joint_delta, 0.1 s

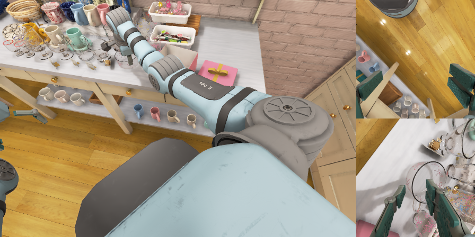R joints 67 1 41 -6 -79 102, 666 -248 80, 47 -11 -87, 85 -20 49, 42. L joints 68 0 46 0 -114 0, 552 212 81, 0 0 -100, 0 100 0, 120. Torso joints 234. Camera 71 -44 518, 38 -33 -86, -65 -76 0

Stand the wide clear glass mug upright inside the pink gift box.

R492501501502508500500
